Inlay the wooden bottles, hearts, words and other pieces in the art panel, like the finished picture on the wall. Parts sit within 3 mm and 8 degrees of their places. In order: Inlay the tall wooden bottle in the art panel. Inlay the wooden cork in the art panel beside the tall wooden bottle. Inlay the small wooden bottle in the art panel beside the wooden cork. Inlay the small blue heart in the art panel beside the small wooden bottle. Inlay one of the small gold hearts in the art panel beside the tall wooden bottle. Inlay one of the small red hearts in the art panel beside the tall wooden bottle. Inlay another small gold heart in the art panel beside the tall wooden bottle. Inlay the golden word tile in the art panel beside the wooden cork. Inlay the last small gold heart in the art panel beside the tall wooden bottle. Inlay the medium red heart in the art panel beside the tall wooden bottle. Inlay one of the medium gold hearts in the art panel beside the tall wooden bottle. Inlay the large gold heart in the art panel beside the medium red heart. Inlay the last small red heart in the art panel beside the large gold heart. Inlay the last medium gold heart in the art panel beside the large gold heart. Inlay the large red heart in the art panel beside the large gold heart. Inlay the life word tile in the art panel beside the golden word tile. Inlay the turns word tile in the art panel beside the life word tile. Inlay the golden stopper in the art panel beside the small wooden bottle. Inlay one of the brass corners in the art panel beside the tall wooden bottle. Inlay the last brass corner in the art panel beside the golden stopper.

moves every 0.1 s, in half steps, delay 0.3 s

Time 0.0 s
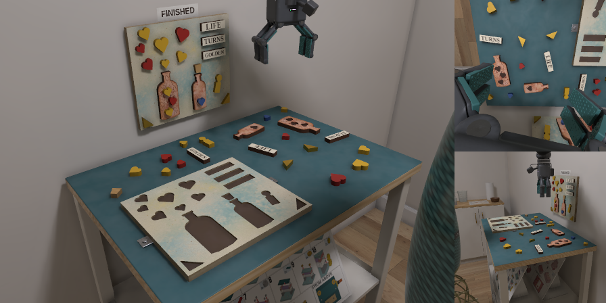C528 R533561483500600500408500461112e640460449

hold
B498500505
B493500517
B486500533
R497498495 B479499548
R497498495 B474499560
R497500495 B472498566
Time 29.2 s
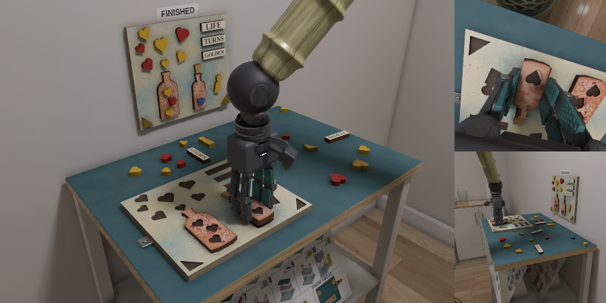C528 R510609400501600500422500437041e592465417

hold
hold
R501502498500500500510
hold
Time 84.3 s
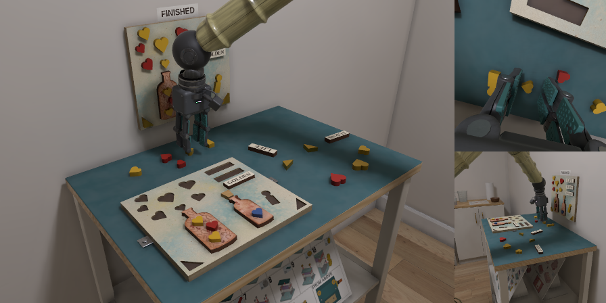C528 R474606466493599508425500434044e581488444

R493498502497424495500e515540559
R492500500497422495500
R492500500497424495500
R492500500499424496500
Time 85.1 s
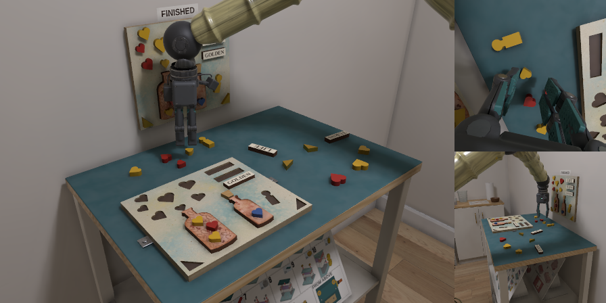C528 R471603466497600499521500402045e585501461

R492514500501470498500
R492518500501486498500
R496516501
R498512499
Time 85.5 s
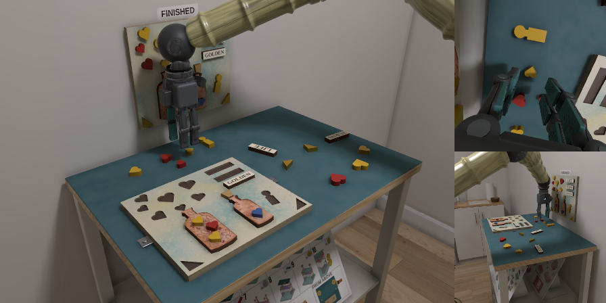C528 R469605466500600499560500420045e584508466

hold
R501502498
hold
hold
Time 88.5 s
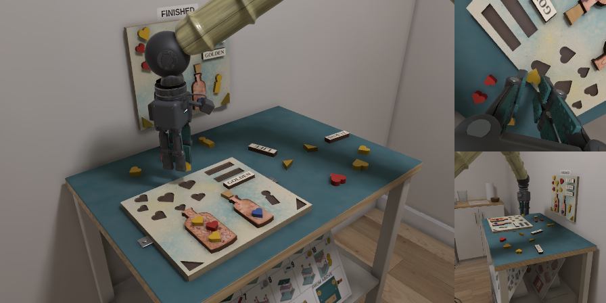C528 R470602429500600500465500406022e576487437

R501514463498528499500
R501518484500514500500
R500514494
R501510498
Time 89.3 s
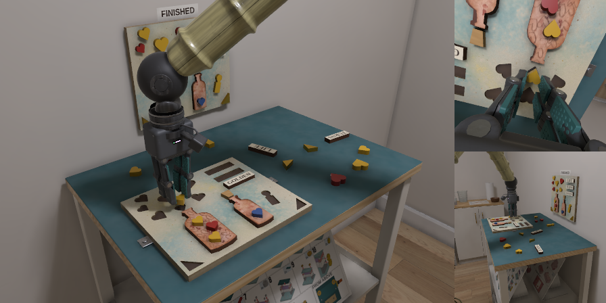C528 R471607409500600500422500437022e570481415

R498504499
R498510499500498500500e496508511
R500514500e496508513
R500514500e496506505
R500512500e494506500
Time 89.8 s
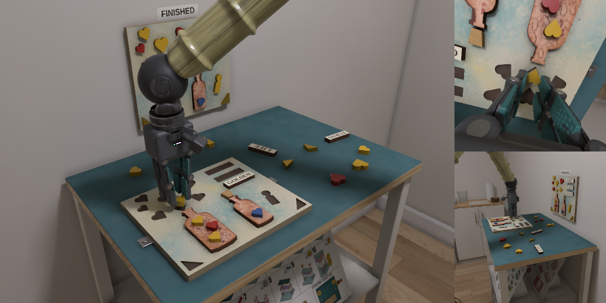C528 R471608409500600500422500437022e570482415

R501512498e496504501
R500506500e497502501
Re500502500
hold
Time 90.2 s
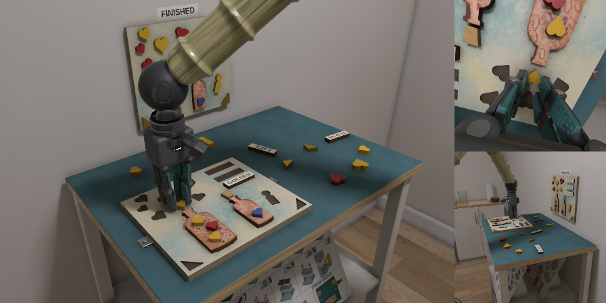C528 R471611409500600500423500437022e569483416

hold
R500502500500498500511
hold
hold
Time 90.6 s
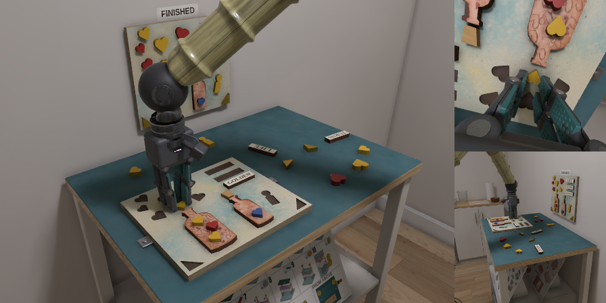C528 R471611409500600500423500437022e569484417

hold
R500498500
R500488500
R500478500500502500500
R499474502500504500500
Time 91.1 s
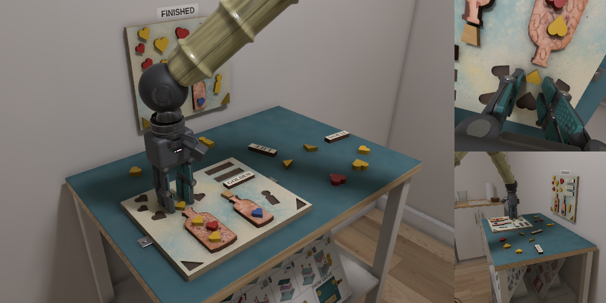C528 R471611409501600500423500436033e569484417

R497476510500506500514
R492478531500510500500
R486484552500514500500
R482490570500514500500
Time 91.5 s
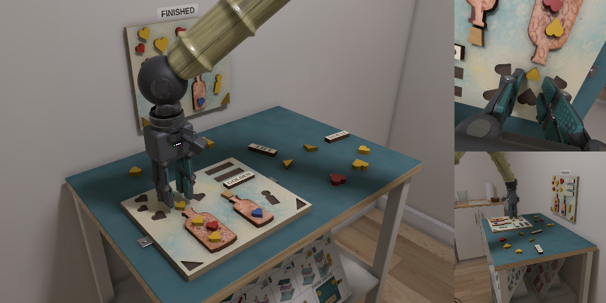C528 R471607409500600500422500437033e570482416

R480494580500514500500
R478496583500514500500
R480498584500514500500
R480502584500514500500e492528539
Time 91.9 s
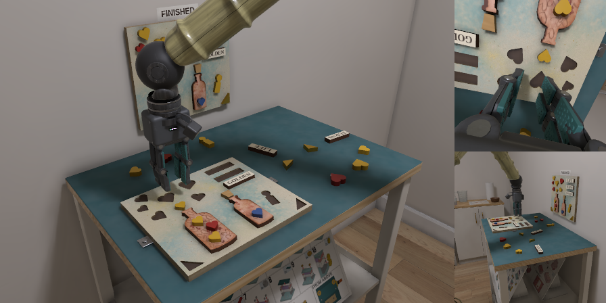C528 R468604420501600500417500444033e571483420

R478502583500514500500e490532539
R478502585502514501500e489532534
R479502581502514501500e489532530
R482506572502514501500
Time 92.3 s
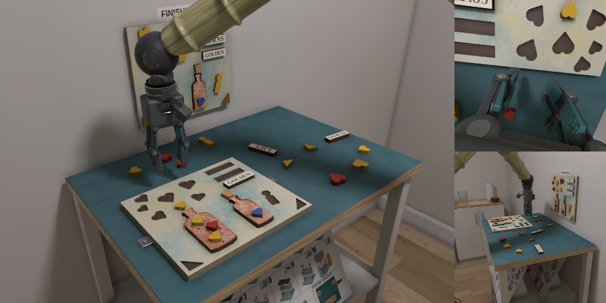C528 R464603438501600499411500454047e569489428

R484510558500514500500
R491514537499512502500
R497516516501508503500
R499516502502504501500
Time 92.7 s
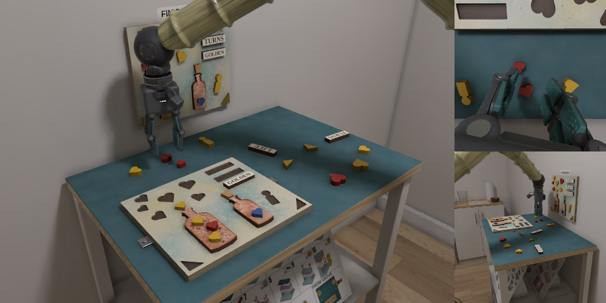C528 R459604458501600499406501465047e565498436

R498512499
R500508500
hold
hold
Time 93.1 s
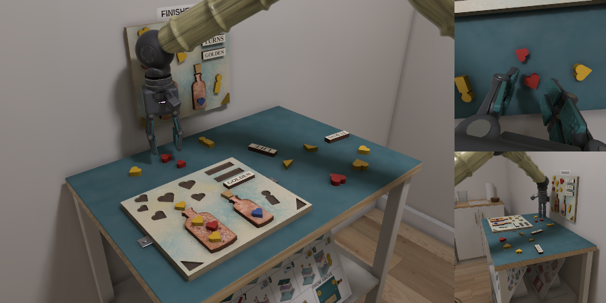C528 R458607461500600499405500470047e564500437

hold
R498512499500500500494
R498520499
R498522499
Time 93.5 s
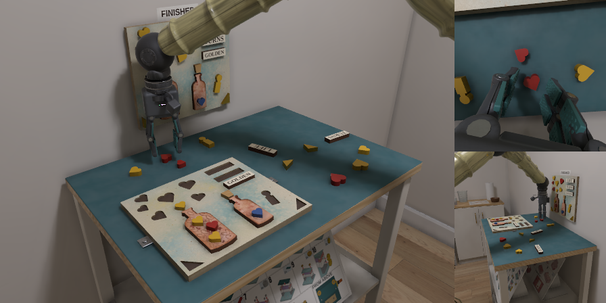C528 R458608461500600499405500470047e564500437

R500516500
R501508498
R501504498500502500477
hold
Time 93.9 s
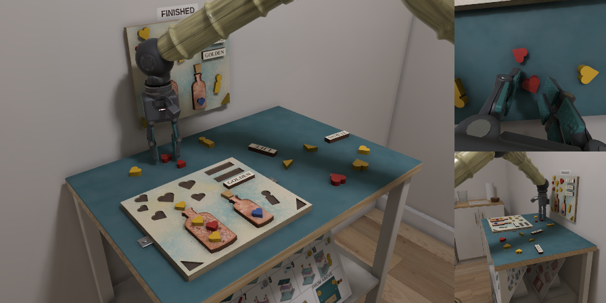C528 R458612461500600499405500470041e563502437

R500500500500500500500
hold
R500498500
R498488499
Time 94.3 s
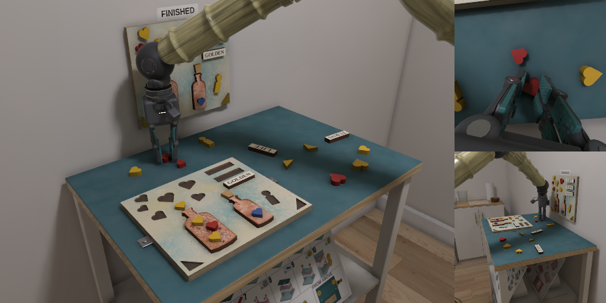C528 R458613461500600499404500471024e563502437

R498478499
R501466496500496500500
R504458489500490500500
R504462474500476500500
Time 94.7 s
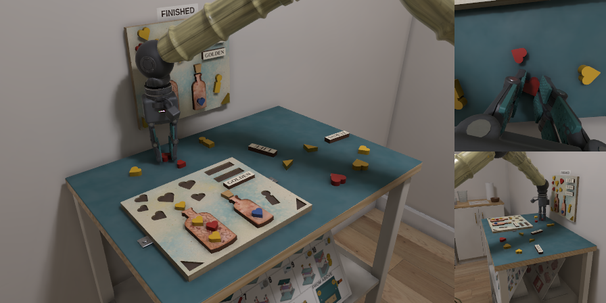C528 R458612461500600499404500471024e563502437

R504472461500462500500e516484503
R503482455500444500500e516490509
R505490456501430498500e514494515
R505496456501424498500
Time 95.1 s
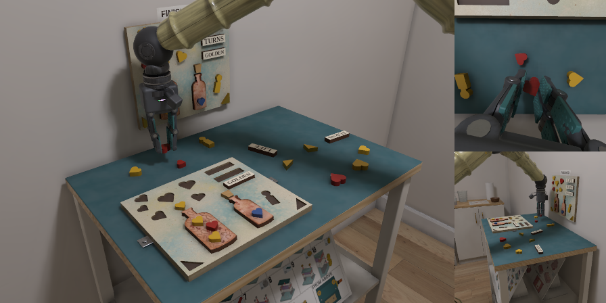C528 R458604457500600500409500458024e565498435

R504500453498422499500
R504500453498424499500
R505500456500424500500
R506500454500424500500e510508522
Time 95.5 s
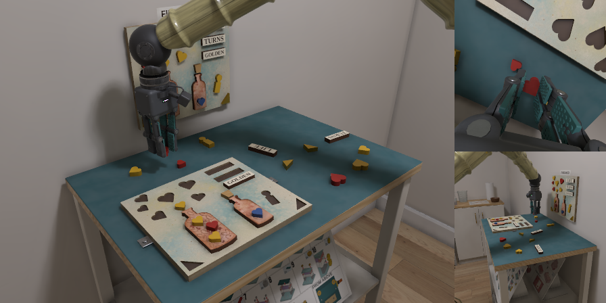C528 R459602447501600500444501417024e568496438

R504500453500424500500e507512523
R503500455500424500500e506512521
R506500454498422499500
R506500454498424499500
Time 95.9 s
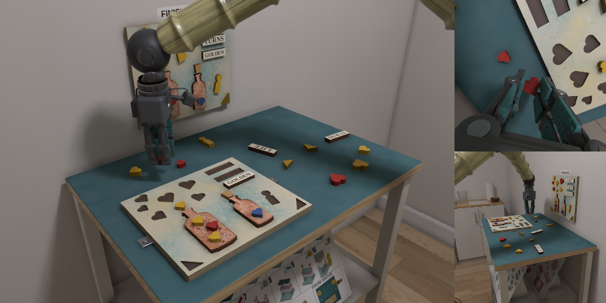C528 R460602436500600501506501400024e571497443

R503500455500424500500
R504500453500424500500e498518518
R504500453500424500500e500522521
R505500456498424499500
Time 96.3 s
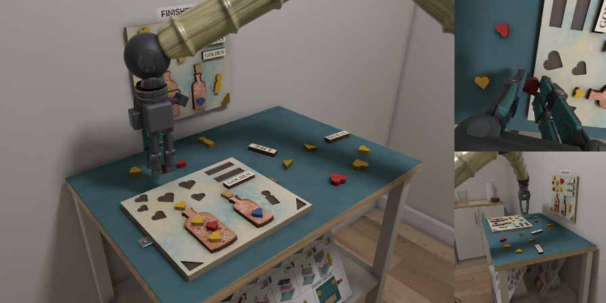C528 R461602427500600500555500417024e571499446

R505500456498424499500
R505500456500424500500
R506502454500422500500e491524514
R504502453498422499500e491528516
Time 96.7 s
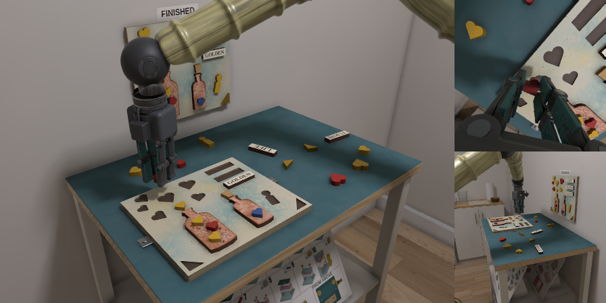C528 R462602417500600500592500462024e571503449

R503504455498426499500e489526509
R506506454500438500500e489520503
R505510456500452500500e487518500
R503514470500472500500
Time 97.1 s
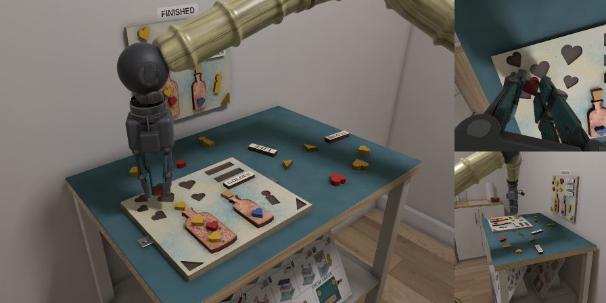C528 R463602406500600499596500527024e569509452

R500518485500486500500
R502516494
R501512498
hold
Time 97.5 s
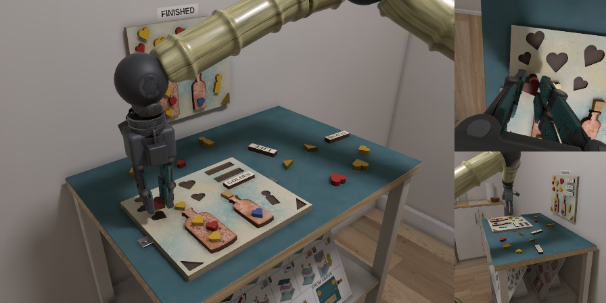C528 R464605399500600500587500550024e566512452

hold
hold
R500504500
R500510500
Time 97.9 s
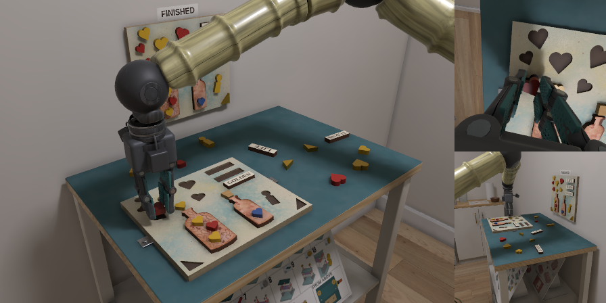C528 R464607399500600500587500550024e566513452

R500512500
R500512500
R500512500
R500510500
R500506500
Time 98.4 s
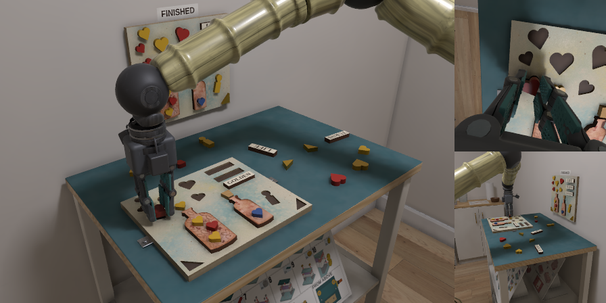C528 R464609399500600500587500550024e566514452

hold
hold
R500502500500500500511
hold
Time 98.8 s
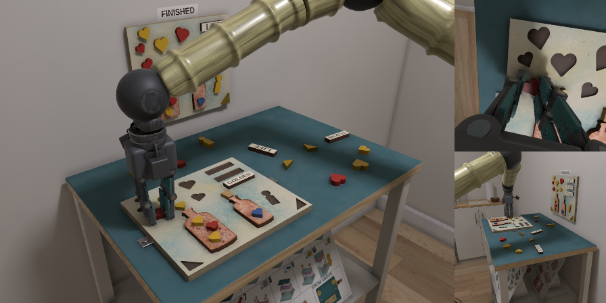C528 R464611399500600500587500550024e565514452

hold
hold
R501494498
R500484500
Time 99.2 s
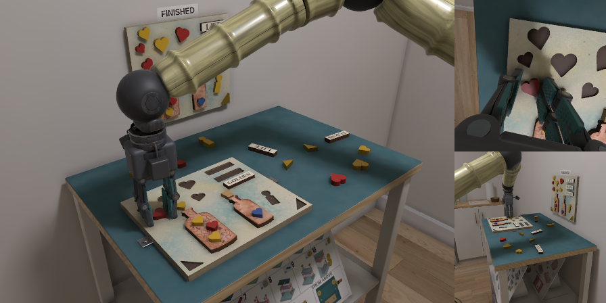C528 R464611399500600500587500550035e565515452

R502476501
R506472502500502500500e511492505
R518476510500502500513
R537482522500502500500
R558486535
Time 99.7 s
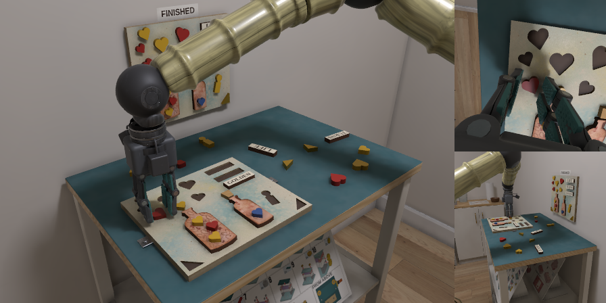C528 R464608399500600500587500550035e566513452

R577490543500504500500e564476551
R585496549
R588500553
R589500551499502497500e579482550
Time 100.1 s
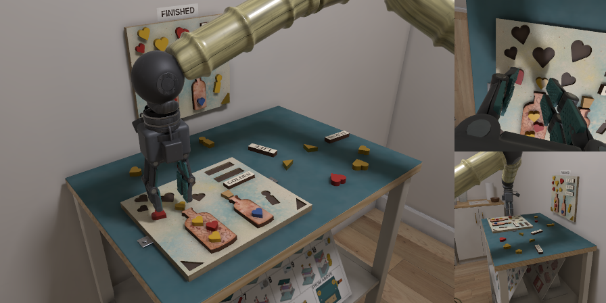C528 R472604403499600500587501549048e574509457

R589498551499504497500e581488550
R586498552501504498500e582488546
R588500553e585490543
R589500551501502498500e588492542
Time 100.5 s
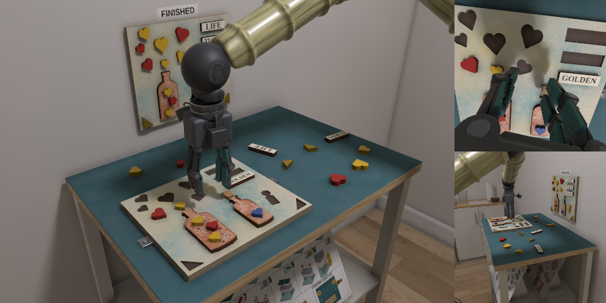C528 R491603414499600499588501547048e591504469

R589500551501504498500e591494539
R588500553e591498537
R586500552501502498500e594502535
R587500550e597504532
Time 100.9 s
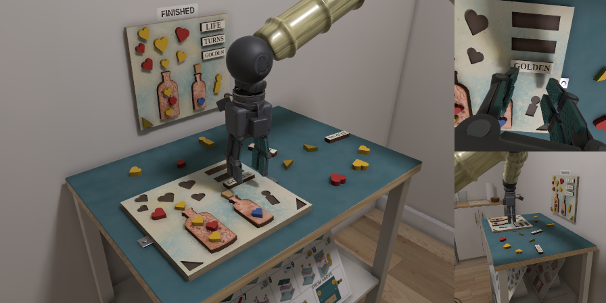C528 R513603427499600500590501544048e615501481

R589500551501504498500e600508529
R586498552
R586500552501502498500
R587498550501502498500e607520521
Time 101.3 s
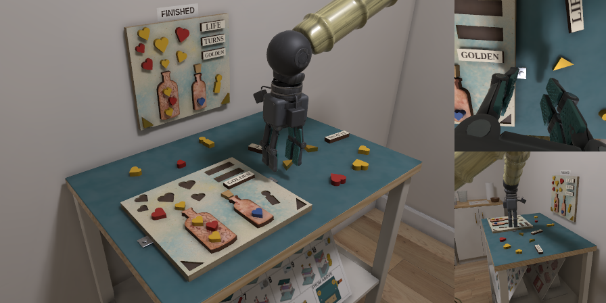C528 R531604437499600500590501543048e632502486

R589498551501504498500e610528517
R588500553e612530512
R586500552501502498500e613532508
R586500552501504498500e613540506
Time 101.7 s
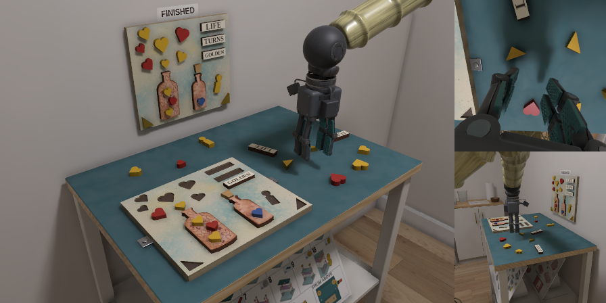C528 R553603449499600500591501541048e662507492

R588502553e615548502
R581504548501502498500e604550497
R565506539501502498500
R544512526501504498500
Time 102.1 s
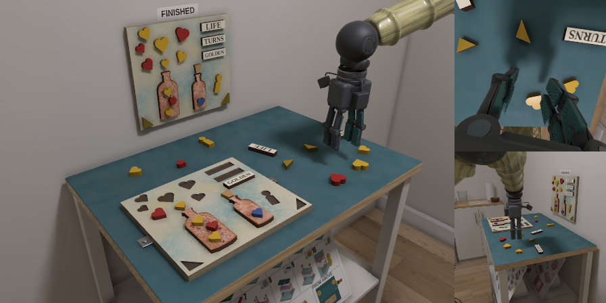C528 R570603459499600499592501539048e681513493

R522516515
R506516506
R499514502
R500508500
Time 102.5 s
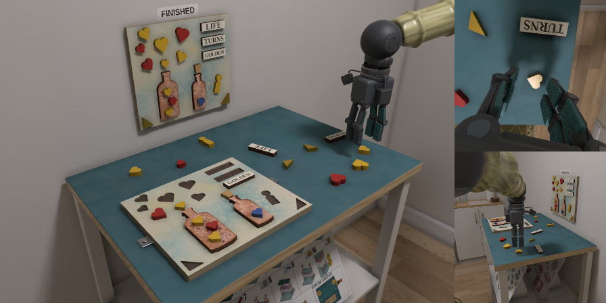C528 R585605467499600499593501537048e701524492

hold
hold
R498500499
hold
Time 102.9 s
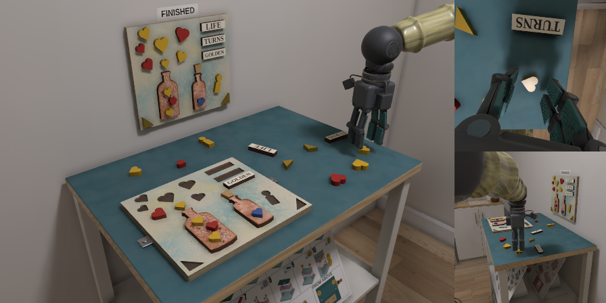C528 R586608468500600499593501536048e701525492

hold
R501510498500502500491
R501522496
R501522498
R500516500
R500508500
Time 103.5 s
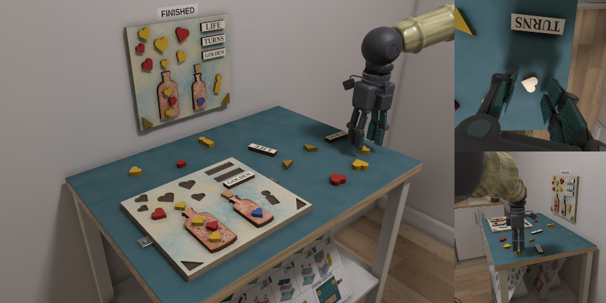C528 R586609468500600499593501536046e701525493

R499504497
hold
R500500500500502500477
hold
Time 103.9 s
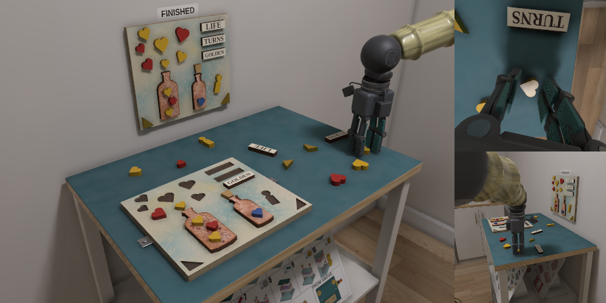C528 R586613468500600499593501536039e700526493

hold
hold
hold
hold
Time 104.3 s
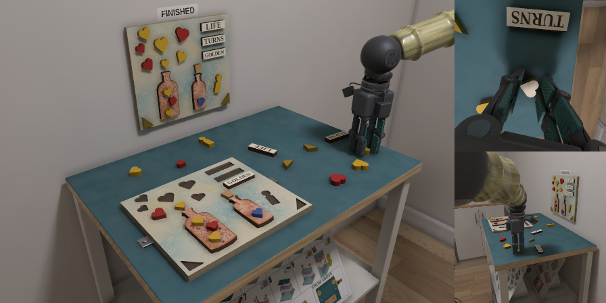C528 R586613468500600499594501535022e700526493

R499494497
R499484497
R499472497501498498500e501496498
R494460498501494498500
R480460490500486500500
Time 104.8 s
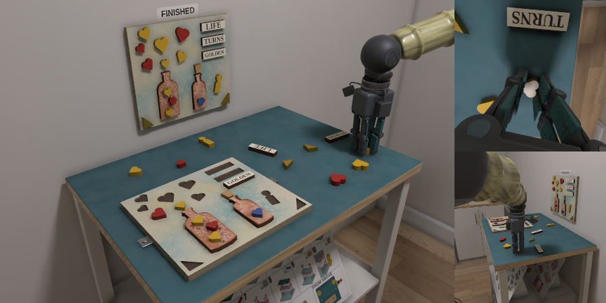C528 R586612468500600499594501535022e700526493

R462468480500476500500
R441478469500470500500
R420486461500470500500e404456506
R412492454499470502500e392460504
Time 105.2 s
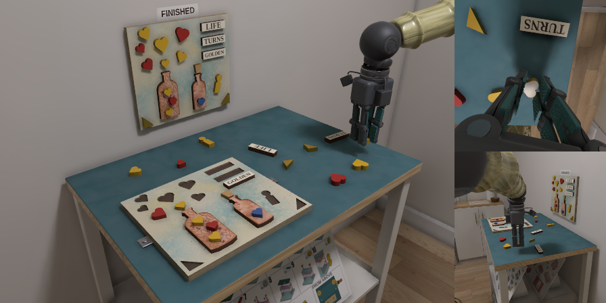C528 R583605466500600499591500542022e699523492

R410498453499468502500e390468504
R410500451499468502500e389474499
R410502453499468502500e390480495
R408500453499468502500e393486494
